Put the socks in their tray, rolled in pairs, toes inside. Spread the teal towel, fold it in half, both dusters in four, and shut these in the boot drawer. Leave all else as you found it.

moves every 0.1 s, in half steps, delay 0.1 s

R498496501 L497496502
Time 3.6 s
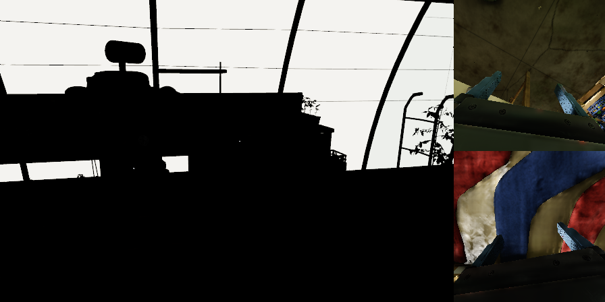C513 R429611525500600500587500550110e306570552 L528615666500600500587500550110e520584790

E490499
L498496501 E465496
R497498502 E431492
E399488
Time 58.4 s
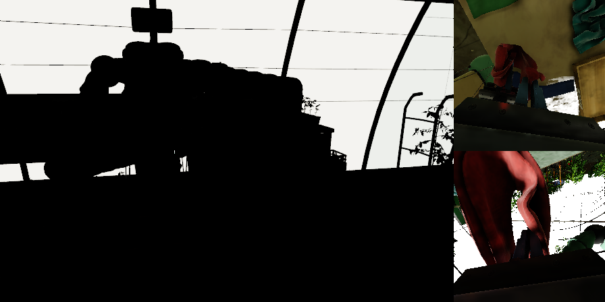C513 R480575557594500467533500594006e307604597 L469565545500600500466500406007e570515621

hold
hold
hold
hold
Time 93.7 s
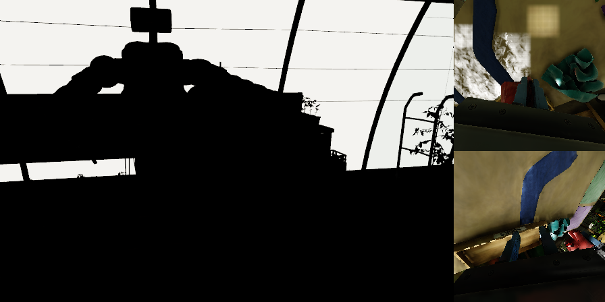C513 R388574514551585487574464557042e260566589 L469575505486599508581516443011e550531603

R461500471483476521500 L482500469508480508500
R459500472488474518500 L480502469506478512500
R461502475492472517500 L480504471503476513500
R461504475495470515500 L478506468501476513500
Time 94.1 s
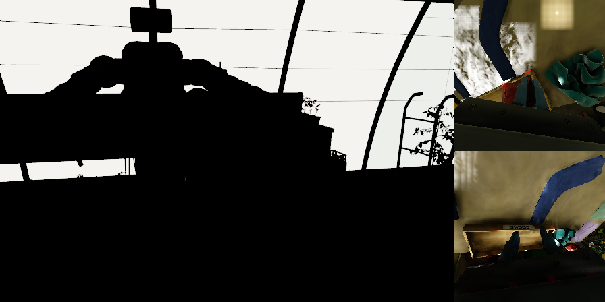C513 R380575508543589487566478572042e259561587 L465576498479597510587523456010e546532600

R463506475496470516500 L478508468499476512506
R463508475498470516500 L476512470499476514500
R463508475496470516500 L475512468501478515500e466518480
R461510473496470516500 L473514467501478513500
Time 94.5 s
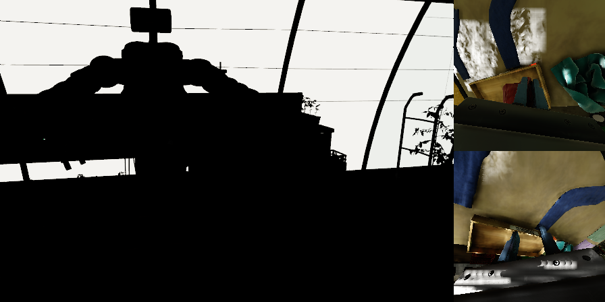C513 R372577503535593494551487585042e258556584 L460578491469595506590532471010e541537598

R461512473496468516500 L473516467501476513500
R463512475496470516500 L472520469501476515500
R463514475496470516500 L474520470499476514500
R461514473496470516500 L475522468499476512506
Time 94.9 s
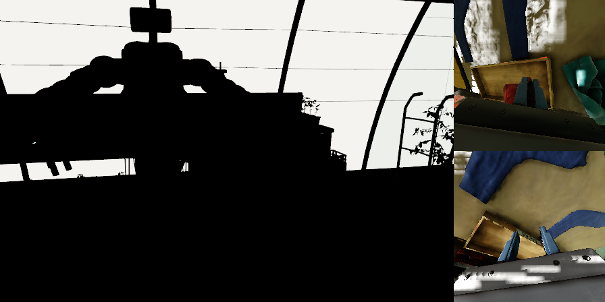C513 R364580496525597498531494595042e258553581 L454583483459591502590541487010e536541595

R463516473496470516500 L471524467501476513500
R463516471496470516500 L471526467501476513500
R463518471496470516500 L471524467499476514500
R463516473496470516500 L468526468499478514500
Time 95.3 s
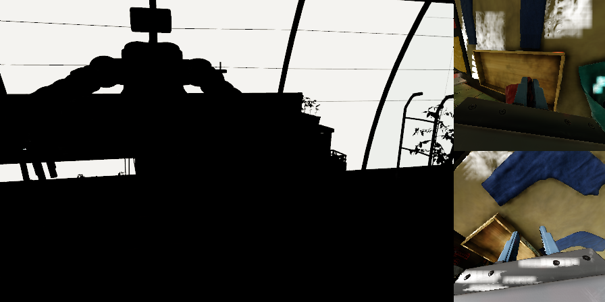C513 R354585489513599501506498600042e259549578 L446589475450586493586550505010e529548594

R463518473496470516500 L470526469501478513500
R463518471496470516500 L468524468501476513500e451520481
R465516474496472516500 L472524471501478513500e455518484
R479508485498482510500 L481516483500486508506
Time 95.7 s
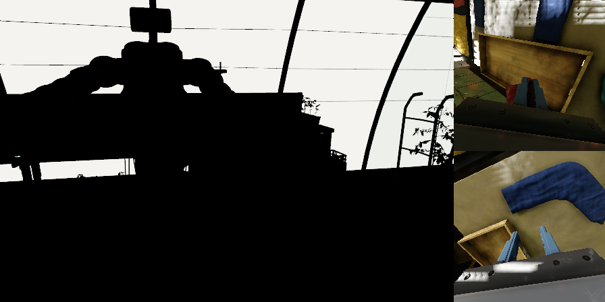C513 R347589483503600501487500599042e260547577 L441595468445582487580557518010e524551592

R493502496 L495504495
hold
hold
hold
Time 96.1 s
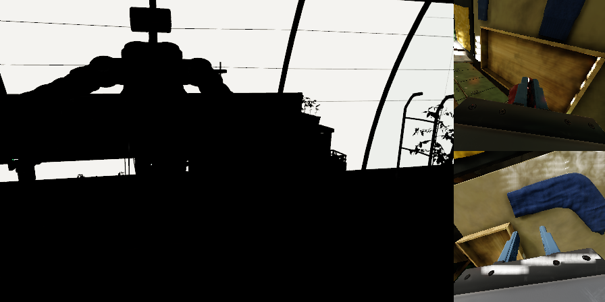C513 R345591482500600500481500598042e260546576 L439597467444581484578559521009e522553592

hold
hold
hold
hold
hold
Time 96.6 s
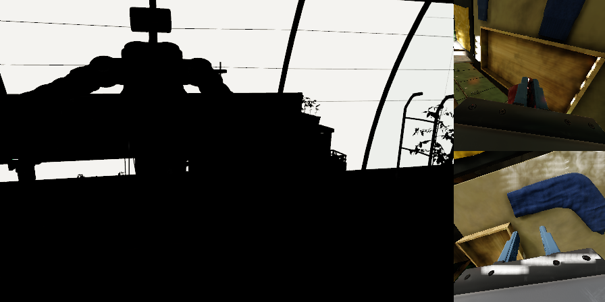C513 R345591482500600500482500598042e260546576 L439597467444581485578558521009e522553592

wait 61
L500498502
L497514503
L495530503500498500500
L495538505
L493534503
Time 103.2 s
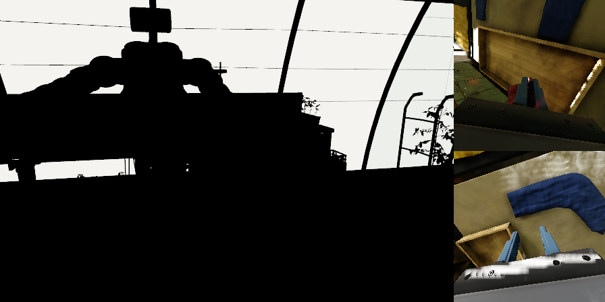C513 R345591482500600500482500598042e260546576 L438601467444581484578558522009e520556592

L493532503500500498500
L491528502
L491524504
L493520505500498498500
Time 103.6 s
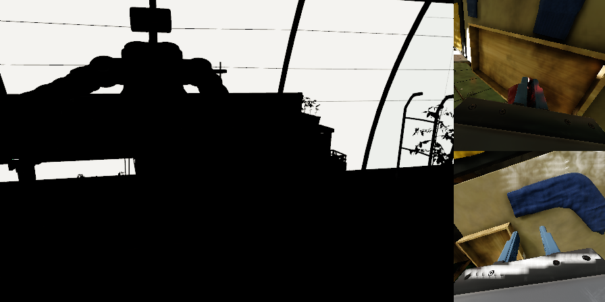C513 R345591482500600500482500598042e260546576 L436608467445582485579557522009e518558592

L493520503
L491518502500500498500
L489518502500500498500
L489514502500500498500
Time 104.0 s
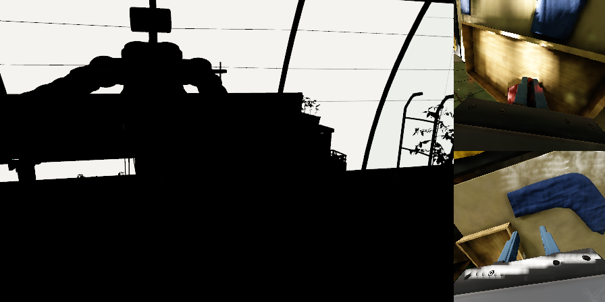C513 R345591482500600500482500598042e260546576 L434613467446583485579556523009e515559592

L489512502500500498500
L491510502
Le477494485
hold
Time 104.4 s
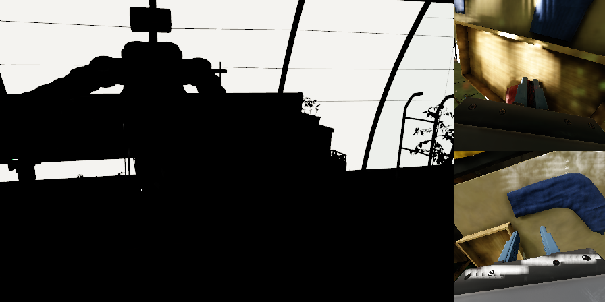C513 R345591482500600500482500598042e260546576 L432616467447583485580555523009e513560591

L502494502
L501498504500500498500
L502496502
hold
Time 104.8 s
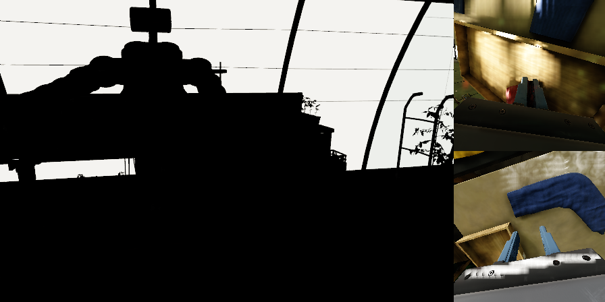C513 R345591482500600500482500598042e260546576 L432617467448584485581554523009e513559591

hold
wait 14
L502496502500500502509
hold
L502496502500500500510
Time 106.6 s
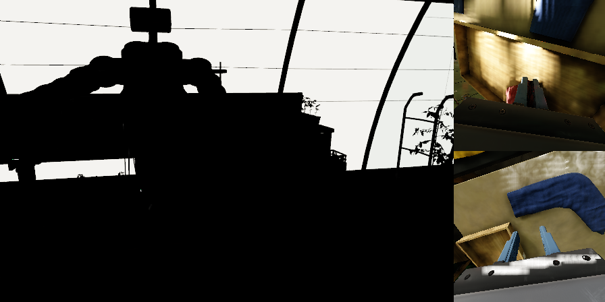C513 R345591482500600500482500598042e260546576 L432616467447584486580555523009e513559591

L502496502500500500508
L502496502500500500506
hold
hold
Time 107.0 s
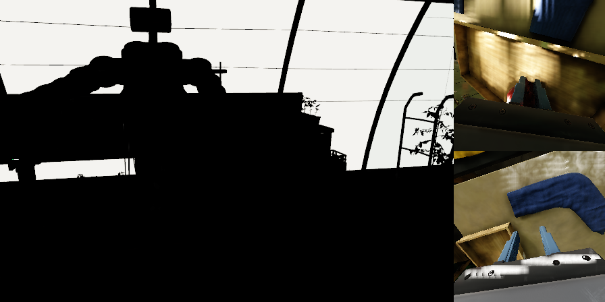C513 R345591482500600500482500598042e260546576 L432616466447584486581555523023e513559591

hold
L501496504
L500496508
L500496510
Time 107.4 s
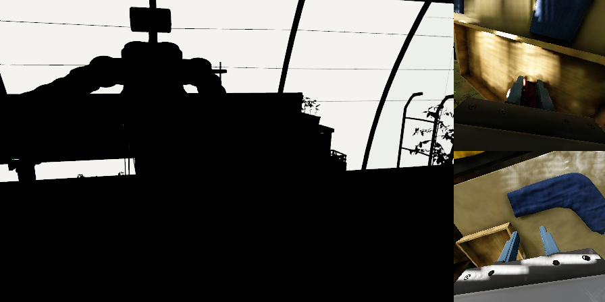C513 R345591482500600500482500598042e260546576 L432616467447584486581555523025e513559591

L498494516
L497494522498500500503
L497496524
L497496524
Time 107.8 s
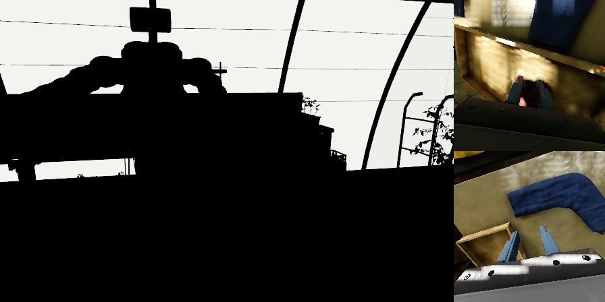C513 R345591482500600500482500598042e260546576 L431616471448584485581555522028e516561593

L497496524
L498494520
L502486517503500495500
L507476516504500491504
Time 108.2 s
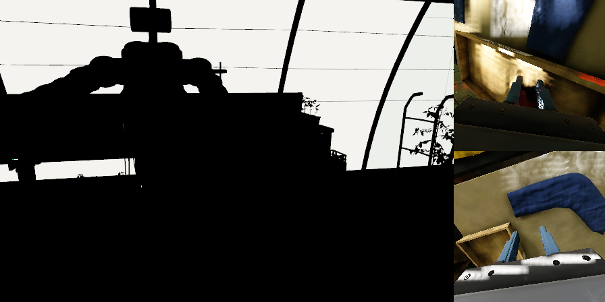C513 R345591482500600500482500598042e260546576 L431615474449585486582553523028e519561595

L509460514503500488500
L515450516503500488506
L517438514503500488500
L520438513505500489500e504460480
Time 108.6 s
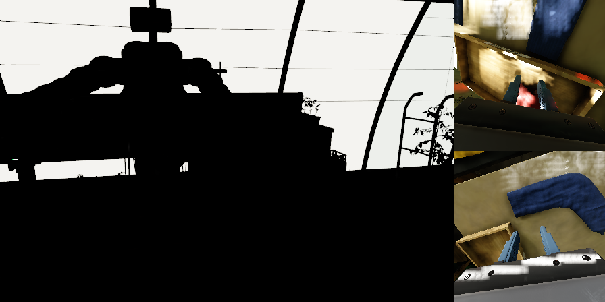C513 R345591482500600500482500598042e260546576 L433608477455589487585546524034e521557594

L512462509
L503486505500500498500
hold
hold
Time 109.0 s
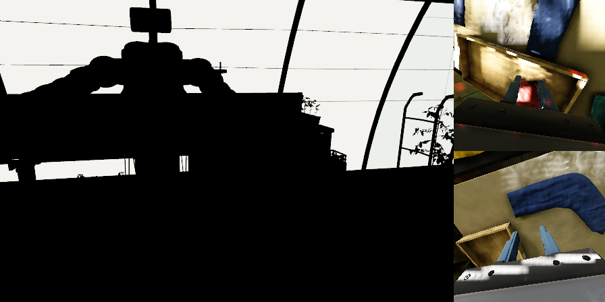C513 R345591482500600500482500598042e260546576 L434601478459591488587542525034e524551593

hold
R496500499 L496480526501496496500
R491504496 L489466549504492491503
R489506495498498500500 L482460560505488489500
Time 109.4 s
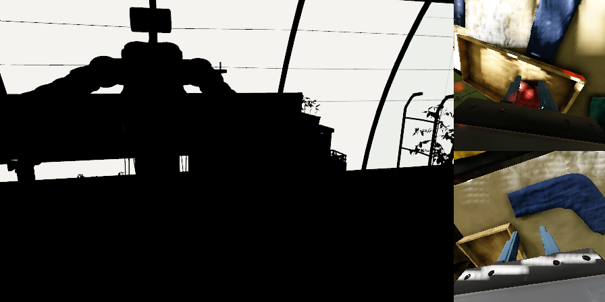C513 R345591481500600500482500598042e260546576 L434599481461591488587540527034e525551593

R491506496 L477464558505488489504
R491506496 L475466558505490489500
R491508494 L473470555505490489500e496482489
R491510494500498502500 L473476555507488489500
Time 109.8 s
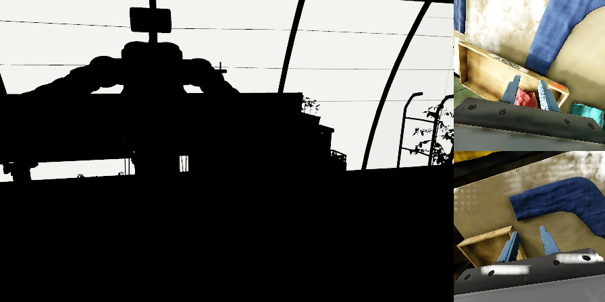C513 R342594480501600500481500598042e259546577 L428592495471595488588531536038e530547594

R493508496 L471480555507488487504
R493508496 L467484556505490489500
R493508496 L464488558505490489500
R495508497 L462496557504490491500
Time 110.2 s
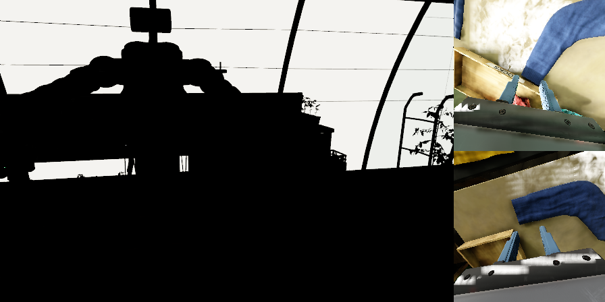C513 R340596478500600500480500598042e259547577 L421589506481598490587522545042e529545592

R495508497 L454498559506490493500
R495510497500498500500 L447504562505490495500e467512484
R495510497 L436506566505490495500e457512480
R495510497 L430510564503490495500e451516481
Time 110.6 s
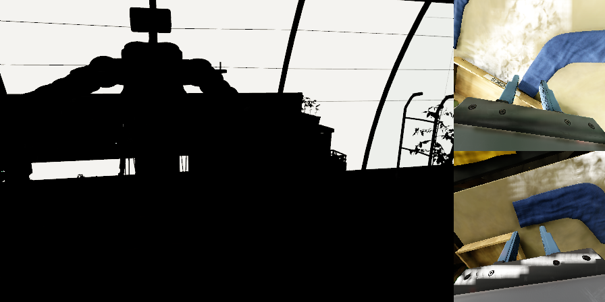C513 R339599477500600500479500598042e260548577 L410590518486599492584516552042e524547590

R495508497 L422510564503490495500
R495510497 L420514564505490495500
R495510497 L416516563505492495500
R497510497 L419518560505492495500
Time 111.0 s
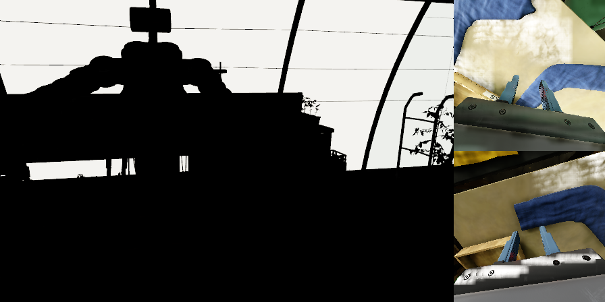C513 R337602476500600500479500598042e260548577 L392593531491599494581511558042e512552586

R497510497 L419518558503490495500e425522479
R496510499 L425518553503490495500e426520481
R496510499500498500500 L427520549503490495500e426520483
R498510500 L435522545505490495500
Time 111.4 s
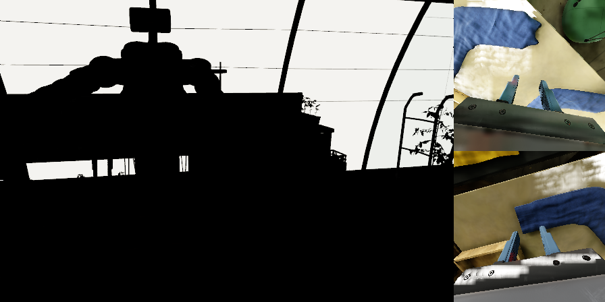C513 R336605475500600500478500598042e260549577 L376598542495600497577506564042e498556583

R498512500 L442522538505490495500
R498512500 L452520530503490495500
R500514500 L462520522503490495500
R500516502 L470524516
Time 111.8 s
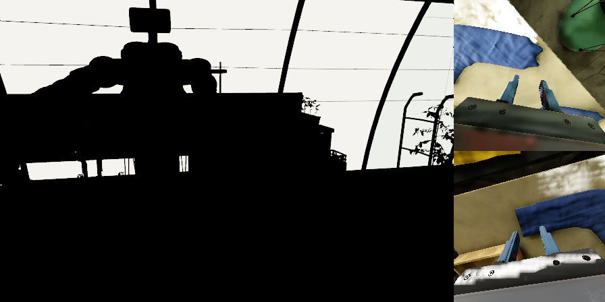C513 R335608474500600500478500598042e261550577 L365603548500600500572500570042e486560582

R500518502 L477528513500496500500
R500520502 L481534512
R500522502 L482536508500498500500
R500522502 L482536508500498500500e474514504
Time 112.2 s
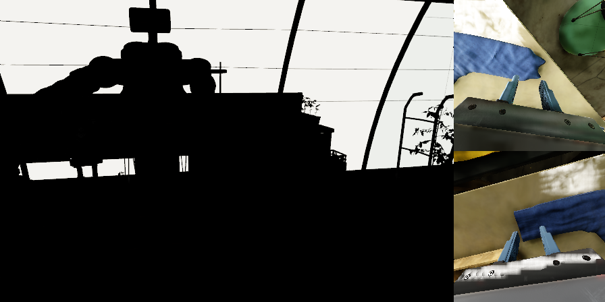C513 R335614474500600500478500598042e262552578 L360611550500600500570500571042e481564583

R500520502 L484536509500498500500e478512505
R500518502 L490532506
R502516502 L495526503500498500500
R502514502 L500518502
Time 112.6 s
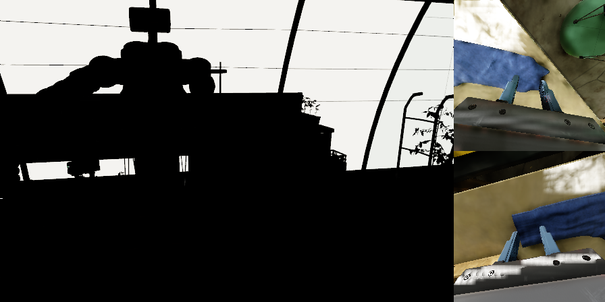C513 R334619474500600500478500598042e262554578 L357618551500600500569499572042e479567585

R502510502 L502516502
R500508502 L502512502
R500508502 L502510502
R502508502 L502506502
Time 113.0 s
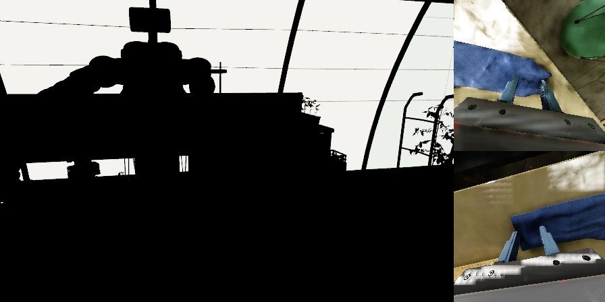C513 R334621474500600500478500598042e263554578 L357621551500600500569499573042e478568585

R502504502 L502504502
R502500502 L502500502500500500497
L502500502500500500490
L502500502500500500497
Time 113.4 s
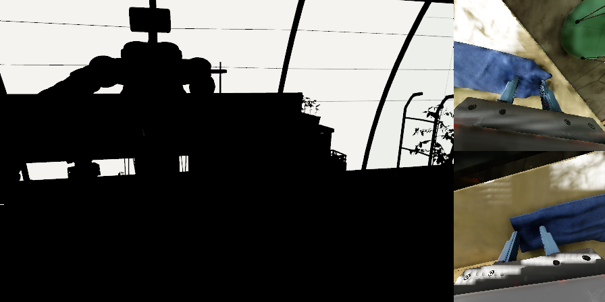C513 R335622474500600500478500598042e263555579 L357622551500600500569500573043e478569586

hold
L502500502500500500509
hold
hold
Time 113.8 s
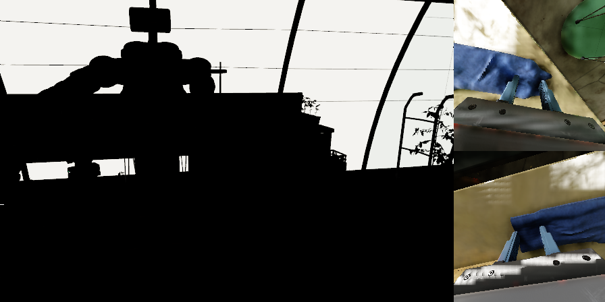C513 R335622474500600500478500598042e263555579 L357622551500600500569500573041e478569586

hold
R501498504500500500494 L500500500500500500495
R501498506500500500490 L498500498500500500490
R500500508 L497500497
R500500508500500500494 L497500497500500500495
R498498510 L497500497
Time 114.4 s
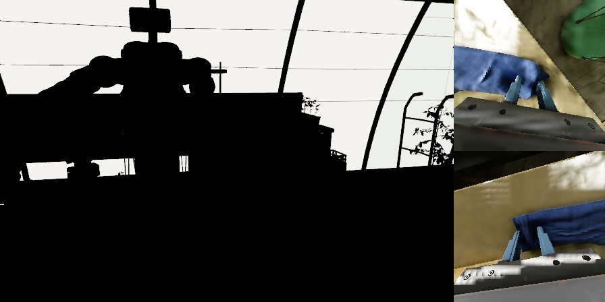C513 R334622475500600500478500598032e263555579 L356622551500600500569500573031e478569586

R498500508500500500496 L497500497500500500495
R500500508 L497500497
R500498508500500500493 L497500497500500500494
R500500510 L497500497
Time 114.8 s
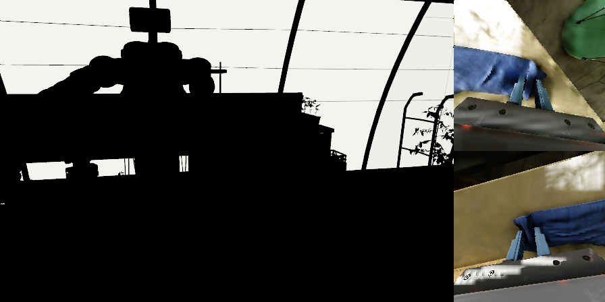C513 R334622476500600500478500598022e262555580 L356622550500600500569500573021e477569585

R500500510500500500492 L497500497500500500492
R499498512500500500492 L493500494500500500492
R499500514500500500495 L493500494500500500495
L495500497
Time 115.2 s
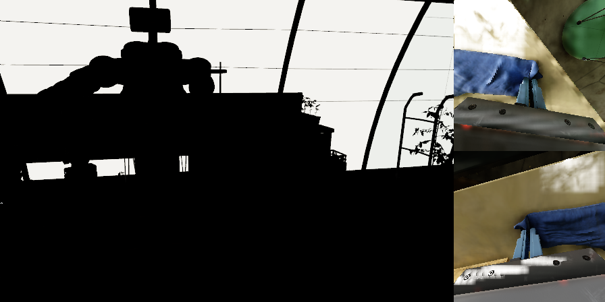C513 R334622478500600500478501598005e260555581 L354622548500600500569500573005e475568585

hold
R501500504
hold
hold
hold
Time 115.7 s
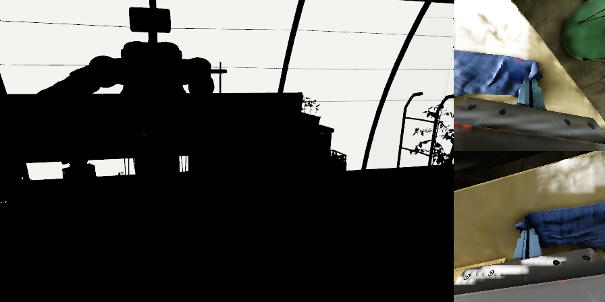C513 R333622478500600499478501598003e260555581 L354622548500600500569500573003e475568585

hold
R499484506 L500486502
R496470507e500488492 L496472501e489484487
R494460507 L494460501
R494456509 L491456502
R496452509 L491454502
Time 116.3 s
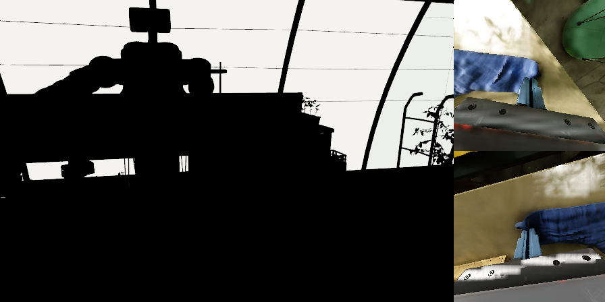C513 R332617479500600500478501598003e257551582 L352617548500600500569500573003e474565583

R494450509 L491452502
R492446506 L491446502
R492444508 L489444502
R492434510 L488436499e477470483
